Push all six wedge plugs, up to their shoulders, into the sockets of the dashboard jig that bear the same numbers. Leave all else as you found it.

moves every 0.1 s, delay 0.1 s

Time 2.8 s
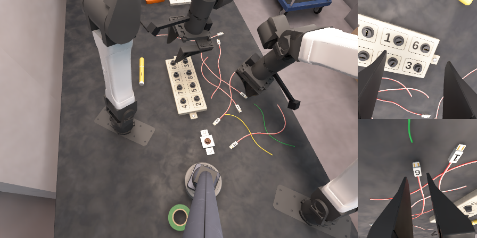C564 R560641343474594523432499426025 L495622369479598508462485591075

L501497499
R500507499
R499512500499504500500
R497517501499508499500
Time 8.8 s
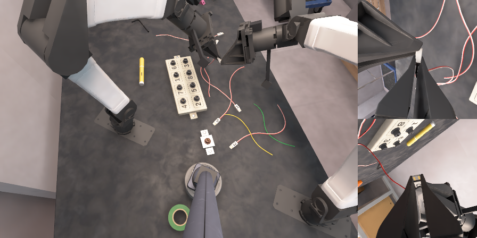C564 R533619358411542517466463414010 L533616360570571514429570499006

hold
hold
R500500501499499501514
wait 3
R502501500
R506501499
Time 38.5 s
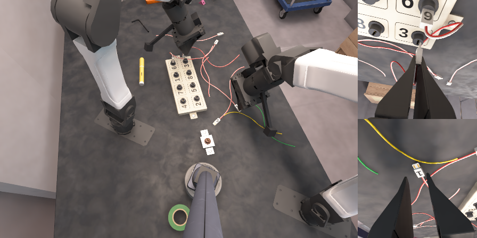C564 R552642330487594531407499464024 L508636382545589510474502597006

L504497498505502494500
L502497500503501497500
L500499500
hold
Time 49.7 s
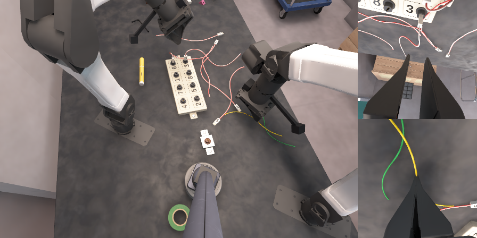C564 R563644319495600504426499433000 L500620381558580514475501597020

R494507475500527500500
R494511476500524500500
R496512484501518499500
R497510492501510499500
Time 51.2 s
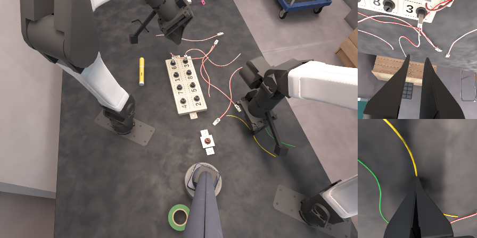C564 R560649309498600505406500466000 L500620381558580514475501597020

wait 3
R499500500501500500500
hold
R499493500
R499484501
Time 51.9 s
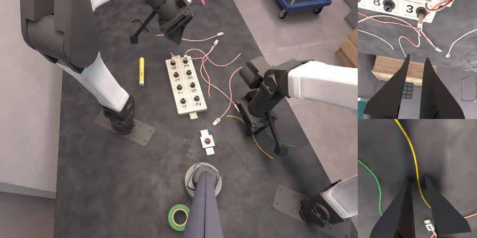C564 R560649309498600505406500466020 L500620381558580514475501597020

R499479502501500501500
R498479504
R497484503
hold
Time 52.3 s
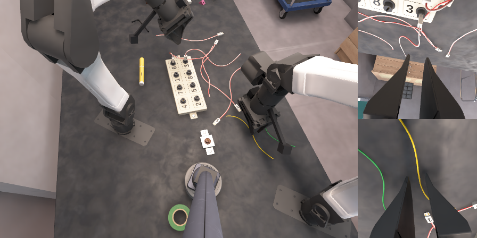C564 R560644309498600504406500467020 L500620381558580514475501597020

hold
hold
R497493507504499502504
R494491514508497504500
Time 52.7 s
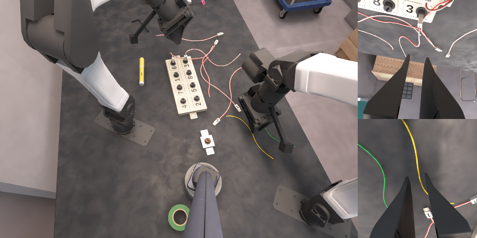C564 R560642309498600505406500466020 L500620381558580514475501597020

R489490526512494507500
R486490536515492509500
R485494542516491508500
R486499543514491507500
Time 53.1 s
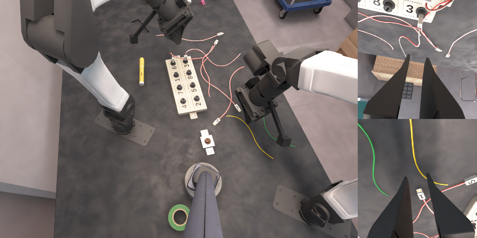C564 R557641317491598516408498460024 L500620381558580514475501597020

R489504535510492505500
R492507525506495503500
R496505514503497501500
hold
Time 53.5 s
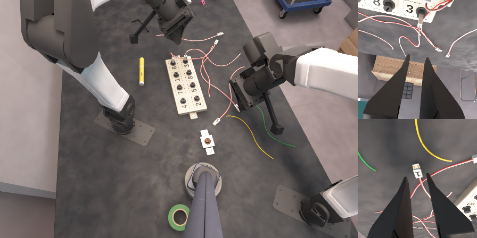C564 R553642330482594529413499451024 L500620381558580514475501597020

R498500505
hold
R498501504
R499507504500501500500
R499514503
R500517502
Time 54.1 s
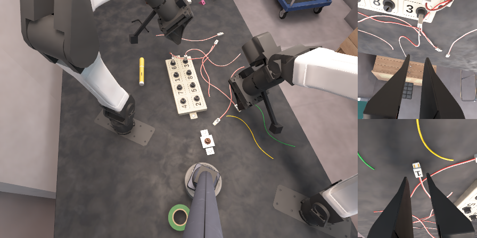C564 R552642331482594529413499450024 L500620381558580514475501597020

R502517499499502499500
R501515498
R502513498498501499500
R502512498
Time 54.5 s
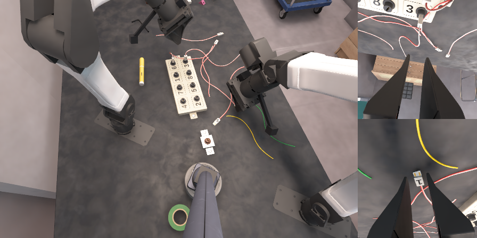C564 R552647331483594529413499452024 L500620381558580514475501597020

R500511498
R501510498
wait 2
R501510498499500500476 L503496496499497499497
R501510498 L507495491495493498500
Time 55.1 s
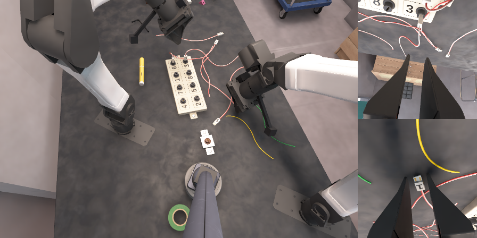C564 R552648331483594529412499452024 L500620381558580514475501597020

L513495482490487497500
R502509497 L518494474486482497500
R502507498 L521493469484478497500
R501502498 L521493467482476497500
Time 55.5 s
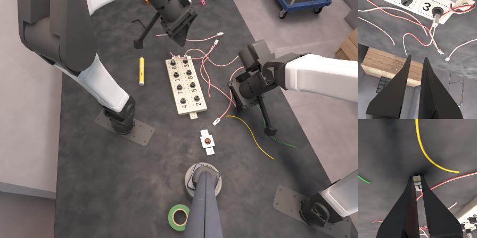C564 R552648332482594529412499452010 L505618374558580513460514591017

R501492499 L521494466482476496500
R501481501499500501500 L522493466481476496500
R492473507501498507500 L521492467482476496500
R483468515503495515500 L521491469482475496500
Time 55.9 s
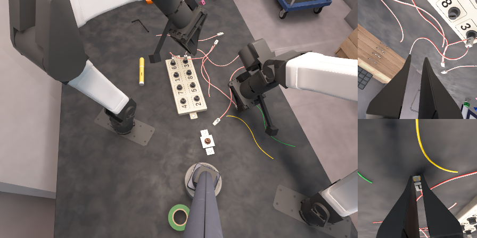C564 R552647331483595527412498452010 L512615363558580512438534571017

R473468523504491525500 L520491469481475496500
R467470528506487533500 L520490470481476496500
R466469530508483537500 L519490472482476496500
R471468529510481537500 L518491476483477496500
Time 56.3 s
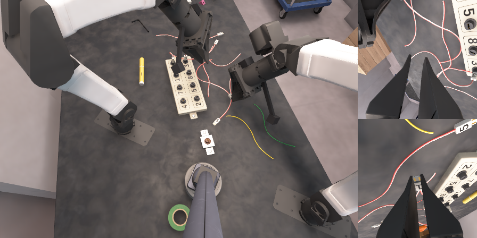C564 R545638336460588526419479445010 L521612351559580510423552536017

R479467527512481536500 L516495486486481496500
R487468523513482533500 L513499498490486497500
R494472518512485525500 L510503511494492498500
R498479513510489517500 L508508520
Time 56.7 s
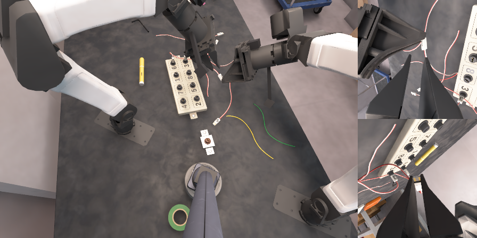C564 R535626345418554520452456424010 L527608343560579510420561501017

R500488508506494509500 L507508521
L506503517
L505497510
hold
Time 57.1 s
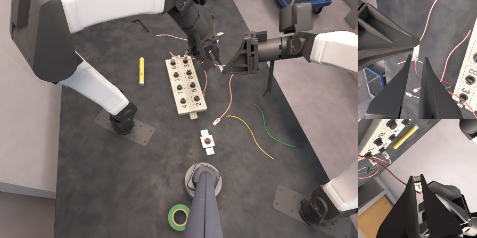C564 R534619349407534514471456415010 L530612350560580509420560494017

hold
L502498503
hold
L504502500501499499500
L506507498
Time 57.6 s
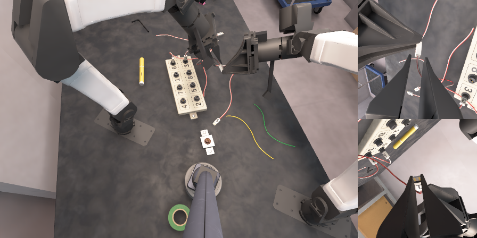C564 R534619349407534514471456415010 L530611350560579509421561494017

L505511500501498499500
L504513501500498500500
L504512502
L504511502
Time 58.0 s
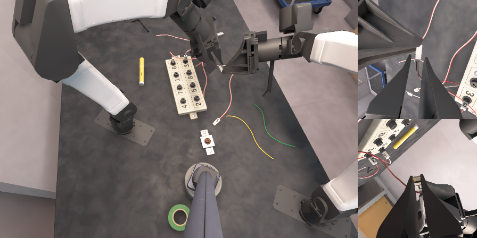C564 R534619349407534514471456415010 L532614351561579512422562493017

hold
L501507500499500502500
L500505500
hold
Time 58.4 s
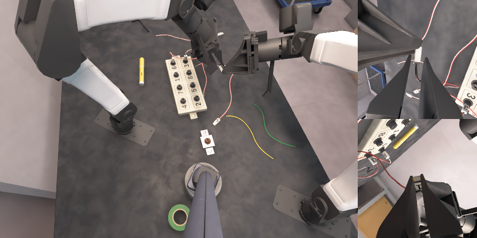C564 R534619349407534514471456415010 L533616351561579511421561493017

hold
L501502500500500501483
hold
hold
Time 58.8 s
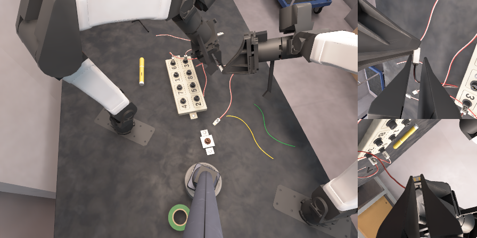C564 R533619349407534513471456415010 L533616351561579511422562493006

hold
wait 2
R501499504501499501514
hold
hold
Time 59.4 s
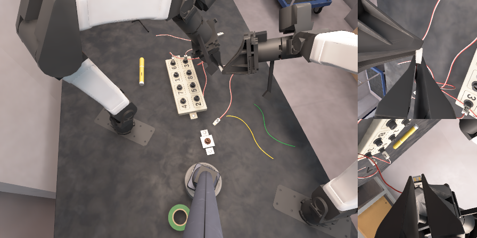C564 R534619349407534513472456415012 L533616351561579511422562493006

hold
R502500501
R505501500
R511503495499500500500 L497504501499498502500
R518505489496501499500 L495506503499496505500
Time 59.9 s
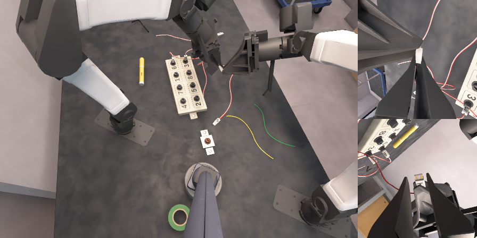C564 R534619350407534513472457414024 L533616351561579511422562493006

R518509482490504496500 L489510507498490510500
R510510479483507492500 L479515514497482517500
R499512478476510488500 L470517519497476522500
R491515478471514484500 L462517523499471526500
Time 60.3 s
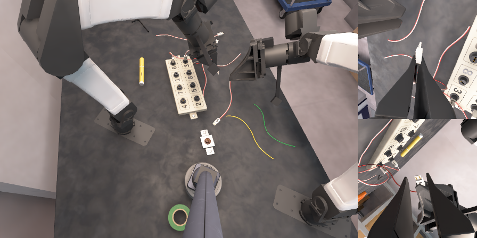C564 R539623344410541513466448422024 L529620354549586516416551482006

R484514478471517482500 L454514525501469528500
R482512480473519481500 L448509524503470530500
R484511480475522479500 L449506521505473528500
R486509480477523478500 L457506517506479523500
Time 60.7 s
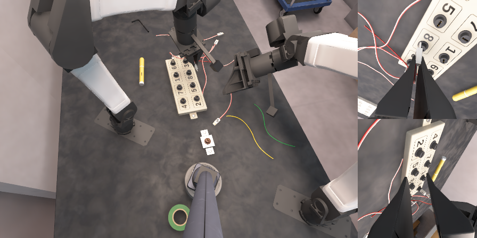C564 R535630335424565509438434457024 L511626362505596527417519448006

R488510479479525477500 L469511512505485517500
R490510480482527476500 L482518507503491510500
R492512481486529475500 L491522503
R494514483490530474500 L493521500500498503500
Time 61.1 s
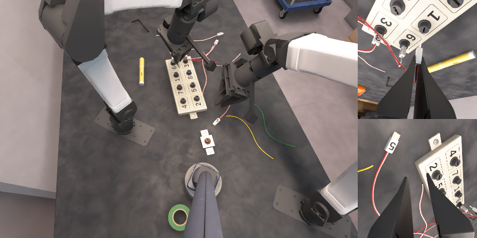C564 R530635327451587508413451500024 L499630367476592532427505432006

R497515485494530474500 L495514500
R499515487498530474500
R501512489503530475500 L497505501
R502508492509528476500 L498504501
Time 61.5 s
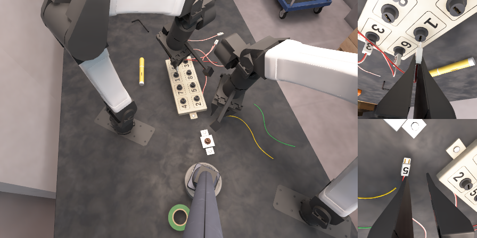C564 R529639321483598511409480536024 L498635367475591532427504431006

R503503496511524480500
R502501499510517486500
R501500500507510492500
R500500501504504496500
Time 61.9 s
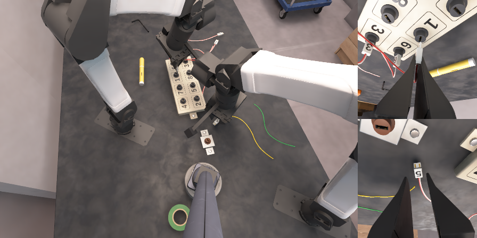C564 R530642318519595523426499567024 L498635367475591532427503431006

hold
hold
hold
L498507500
L498511500
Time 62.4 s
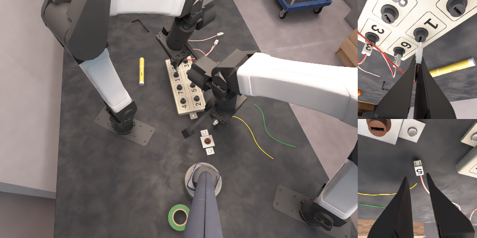C564 R530641318523594525428499570024 L498635367475591532427503431006

L498512500
L498510501
L498507501500498501500
hold
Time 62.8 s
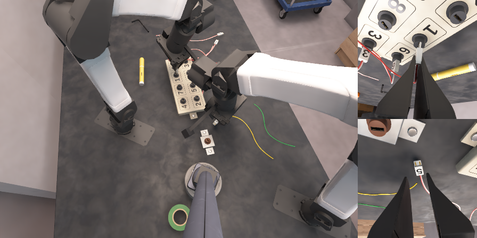C564 R530641318523594525428499570024 L498638367474591531427503431006

hold
L495505502500499502500
L492505502501499504500
L490505503502499504500
L491505502502499505500
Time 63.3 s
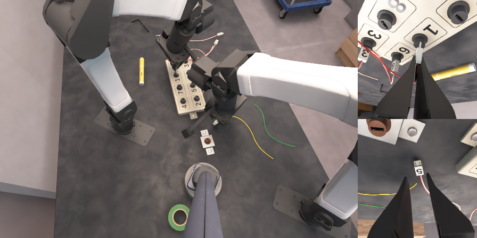C564 R530641318523594525428499570024 L497638367473591532428503431006

L493505499503499507500
L495506496506499509500
L496509492506499511500
L498512489505500510500
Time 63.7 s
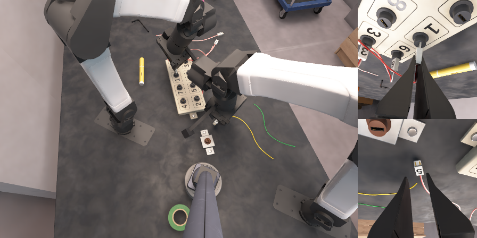C564 R530641318523594525428499570024 L497639367470588536428504430006

L498512489501500508500
hold
hold
L498518487491500502500
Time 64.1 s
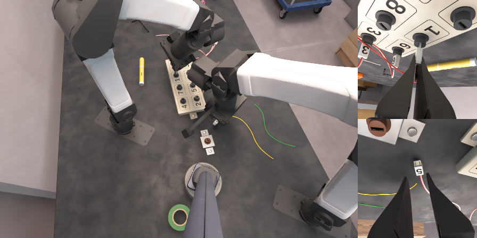C564 R530641318523594525428499570024 L498639366463582544428505431006

L499523484489500502500
L499524482488500502500
L498524480487500502500
L497523479487500501500
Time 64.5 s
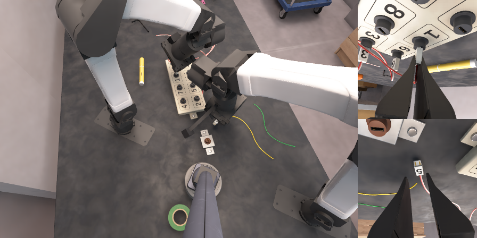C564 R530641318523594525428499570024 L498640366462582543428503431006

L497524477486499501500
L497525475
L497526475485499501500
L496527474484499501500
L496528473
hold
hold
L497517484491500501500
L499507494497500501500
L499501500500500501500
L500496504502500500500
L501496505503501500500
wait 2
R498508500500501499500 L500497503502500500514
R498514500500503499500 L500498502501500500500
R499517499 L501499501
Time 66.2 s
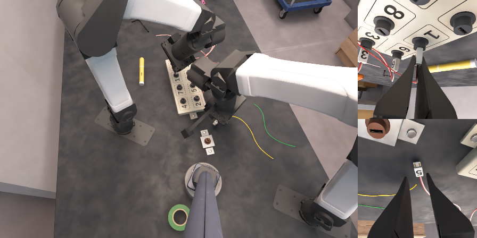C564 R530643318523594525429499570024 L497640367462581544428503431018

R501516498 L501499499500501500500
R502515498499500498500 L502495498500500500500
R502513498 L505489495
R502512498 L509479492
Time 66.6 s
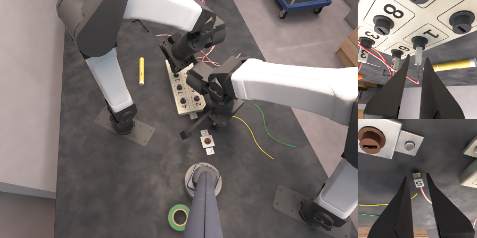C564 R530647318524594524430499571024 L498639366461581543428503431020

R502511498499500499500 L513472490
R501509499 L514465489
L513462489
L510467490
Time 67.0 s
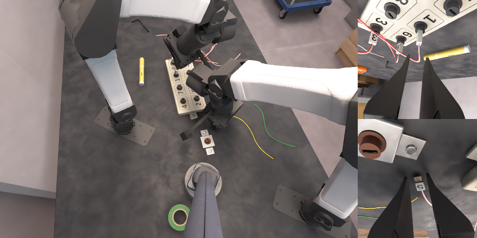C564 R530648318524594524430499571024 L502629362461581544428503431020

L507475492499500499500
L504486495
hold
hold
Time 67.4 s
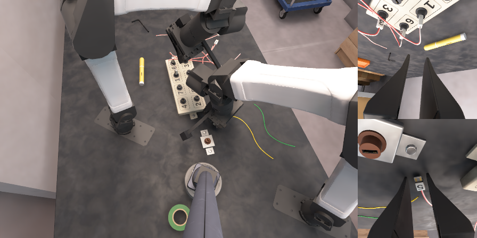C564 R530648318524594524430499571024 L503620360462581543428503431020

hold
R501509499499500499476 L500502498494499498497
L497505498488498496500
L494508500479499491500
L492510502473500485500
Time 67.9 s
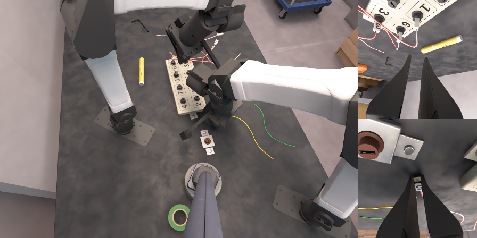C564 R530648319523594525430499572010 L503621360462584539428500431017

R502507498 L492507506472502478500
R502503498 L494501508475505472500
R501494498 L500494508482510468500
R501483499499499500500 L507490504489516467500
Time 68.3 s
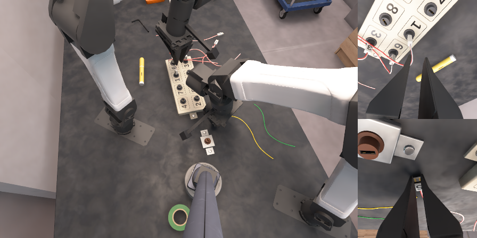C564 R530648319523594525430499572010 L500624361482598507426492433017

R499475503500497504500 L516488495494522470500
R496471506501493509500 L525488485498527473500
R495472513502486515500 L530487478501530474500
R494475520504478520500 L530486474502531474500
